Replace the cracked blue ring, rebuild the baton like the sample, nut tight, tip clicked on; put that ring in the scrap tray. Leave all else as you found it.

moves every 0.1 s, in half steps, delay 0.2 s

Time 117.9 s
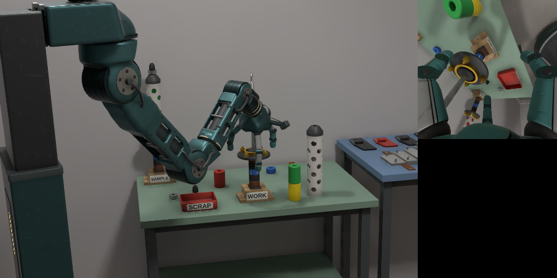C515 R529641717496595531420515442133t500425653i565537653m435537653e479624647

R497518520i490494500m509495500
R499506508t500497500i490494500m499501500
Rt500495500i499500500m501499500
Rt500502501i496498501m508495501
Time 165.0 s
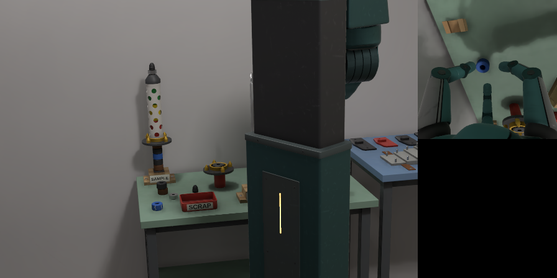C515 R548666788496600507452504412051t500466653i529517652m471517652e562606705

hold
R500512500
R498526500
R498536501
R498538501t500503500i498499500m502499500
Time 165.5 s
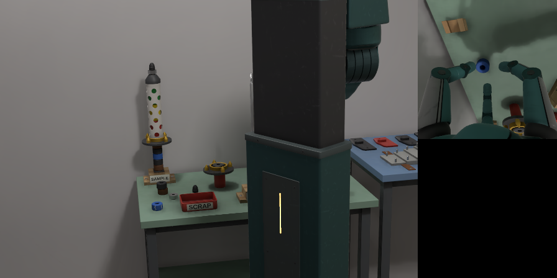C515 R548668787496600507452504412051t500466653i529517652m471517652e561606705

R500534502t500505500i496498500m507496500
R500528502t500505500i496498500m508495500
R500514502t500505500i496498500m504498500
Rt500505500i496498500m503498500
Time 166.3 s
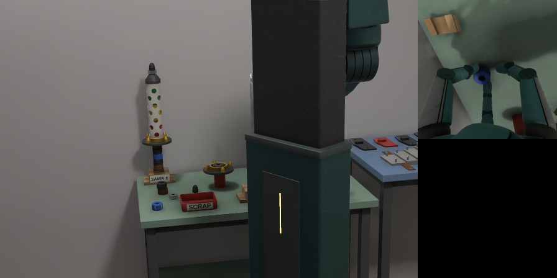C515 R548676788496600507452504412037t500472652i522513652m476514653e561601708

Rt500507498i496498498m508495497
R500500500
hold
hold
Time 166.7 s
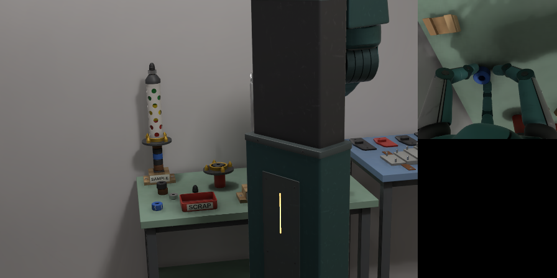C515 R548677788496600507452504412032t500473652i517510650m478513652e561601708

R500480500
R500456500
R498428500
R496410499500498500500
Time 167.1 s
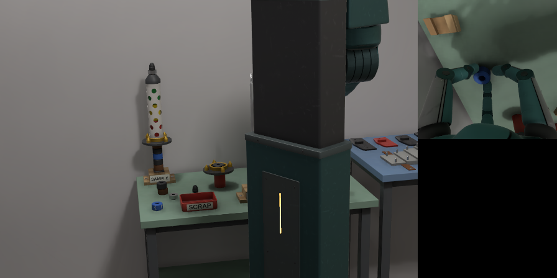C515 R548674788496600507452504412032t500473652i517510649m478513652e561604706

R494398499500496500500
R492394498
R492392500500496500500
R492394500498496500500
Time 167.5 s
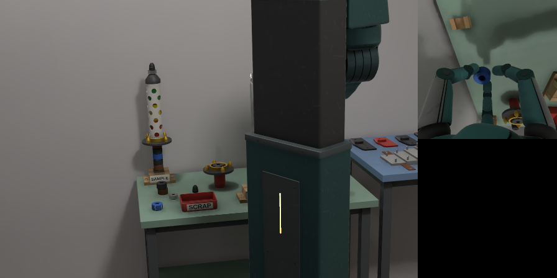C515 R547655788495600508454505411032t500473652i517510649m478513652e561605705

R490394500498496500500
R488394499500496500500
R482396498500494500500
R478396497
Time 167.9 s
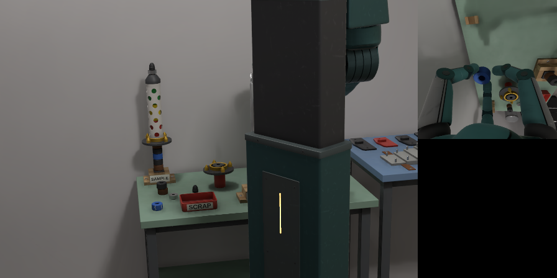C515 R545633788495600507456505410032t500473652i517510649m478513652e559597709

R472396497498496500500
R468400496498496500500
R460402494500496500500
R456404493500496500500
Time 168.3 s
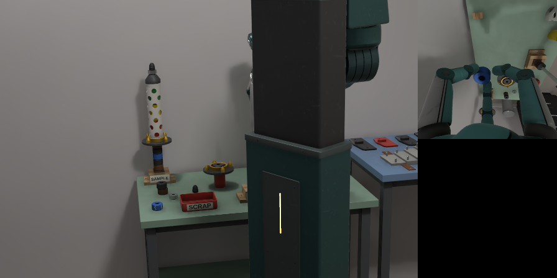C515 R540611787495600507459504409032t500473652i517510649m478513652e554584713

R454410493500496500500
R454418495
R460436494500498502500
R470454497
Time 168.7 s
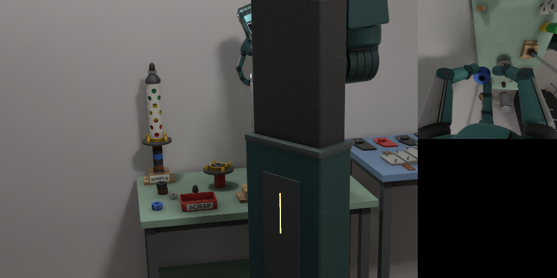C515 R530592786495600507462505408032t500473652i517510649m478513652e548567714

R486478499500498500500
R496492499
R500500500
hold
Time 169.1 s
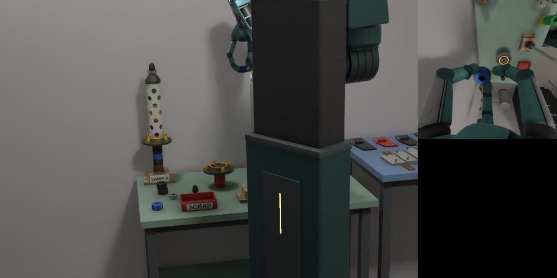C515 R525584785495600507463504407032t500473652i517510649m478513652e546560714

hold
B500500499
B497500494
B491500484
B483500471
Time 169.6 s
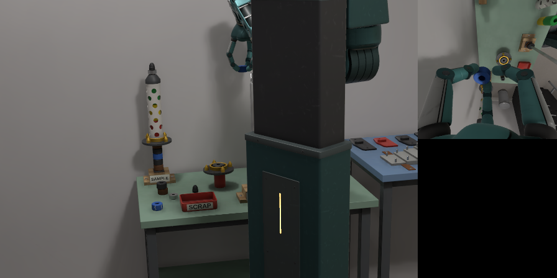C515 R525584785495600507463504407032t500473652i517510649m478513652e546560713

R499498496 B477501460
R499498496 B471501449
R500498498 B466502441
R502500500 B461502434
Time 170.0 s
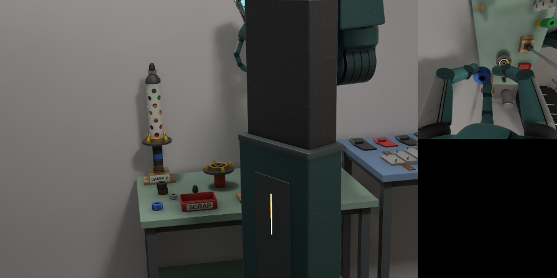C515 R535584784495600507454504411032t500473652i517510649m478513652e549560710

B458503427
B456503422
R500498500500502500500 B455503419
B454503420
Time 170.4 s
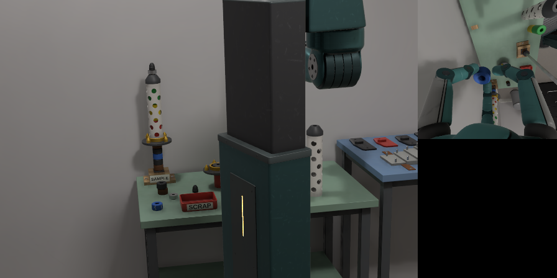C515 R555584778497600508438504422032t500473652i517510649m478513652e554560702

B454504420
B456503422
B459503429
B463503436
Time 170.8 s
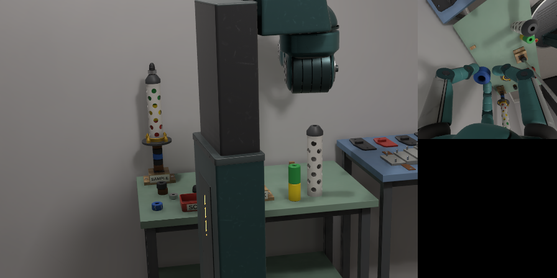C515 R578583764499600508419504442032t500473652i517510649m478513652e557560693

B467502443
R500502500 B473502453
R498500501 B479501464
B485501474
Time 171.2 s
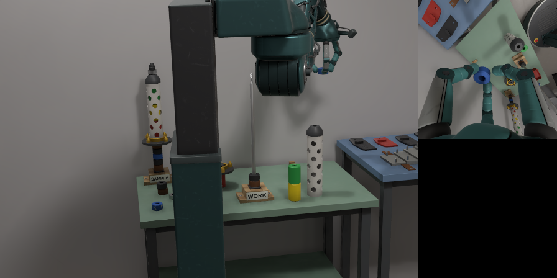C515 R589583754500600508411504455032t500473652i517510649m478513652e557560685

R501500502 B492501487
R499502503500498500500 B495501496
B491501502
R500500500 B480501506
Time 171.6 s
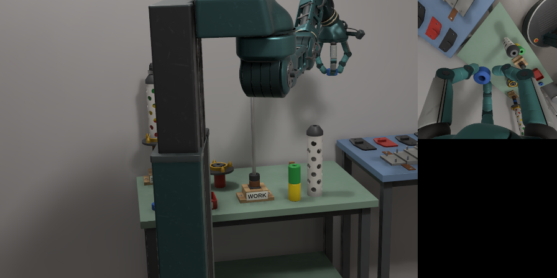C515 R592583749501600508408504461032t500473652i517510649m478513652e556560683

B468500512
B457500519
B449499522
B441499523
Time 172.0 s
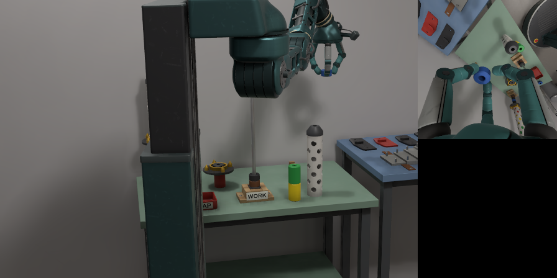C515 R577584752500600508409504458032t500473652i517510649m478513652e543560685

B436499525
B432498526
B431498528
R496498500 B431498527
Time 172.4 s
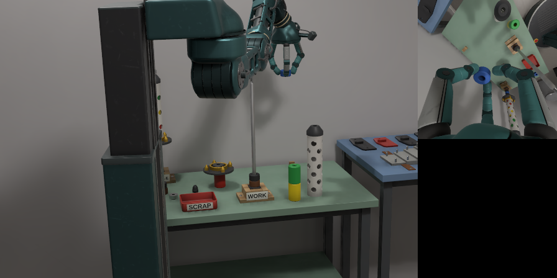C515 R542584757500600508412504453032t500473652i517510649m478513652e512560689

B433498524
B437498523
B443498520
R504500499 B450498517
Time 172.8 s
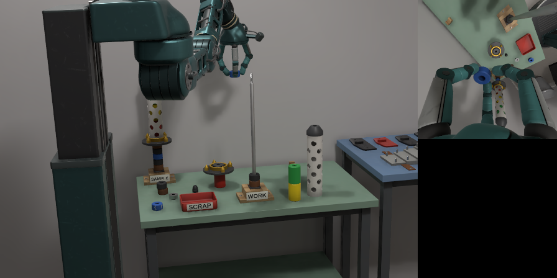C515 R506583761500600508415504447032t500473652i517510649m478513652e477560690

R506500498 B459499514
B469499509
B480499506
B491499502
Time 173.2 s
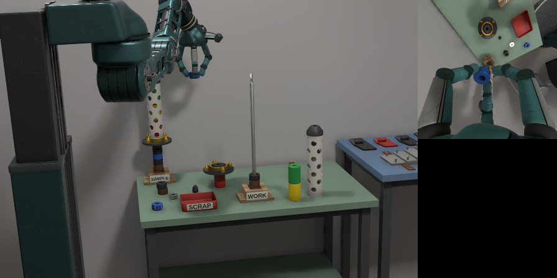C515 R478583761500600508418505443032t500473652i517510649m478513652e456560690

hold
hold
hold
hold
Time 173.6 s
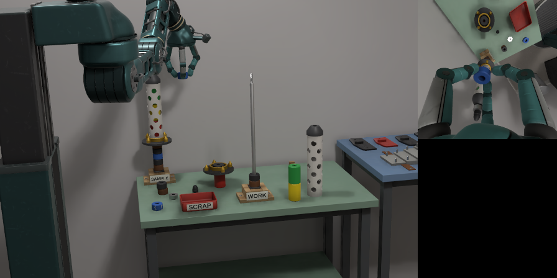C515 R474583761499600508418504442032t500473652i517510649m478513652e453560690

hold
B500500500 E505499
R502500499 E523497
E552494
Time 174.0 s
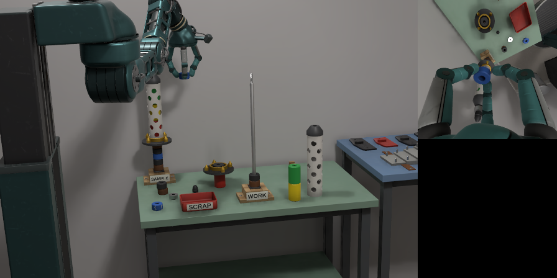C515 R474583761499600508418504442032t500473652i517510649m478513652e453560690

E585490
E615487
E639484
E655482
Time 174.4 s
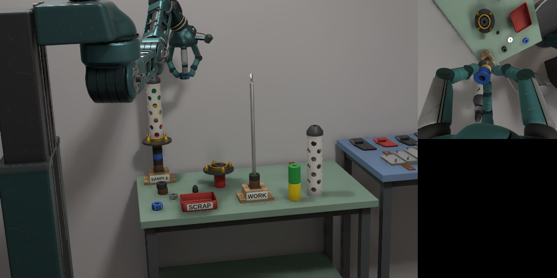C515 R475584761499600508418504442032t500473652i517510649m478513652e453560690

E660481
E655482
E640484
E616487
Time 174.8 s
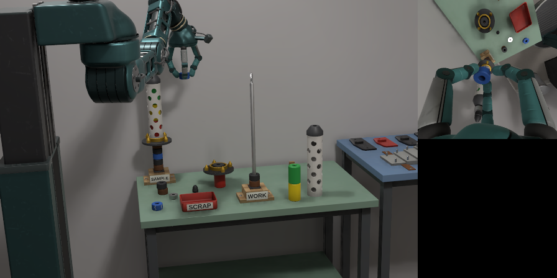C515 R475584761499600508418504442032t500473652i517510649m478513652e453560690

E585490
E550494
Rt500506498m509496496
hold
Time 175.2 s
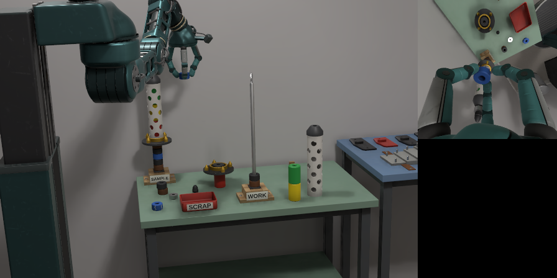C515 R475584761499600508418504442032t500473652i517510649m478513652e453560690

hold
Rm508496497
hold
hold
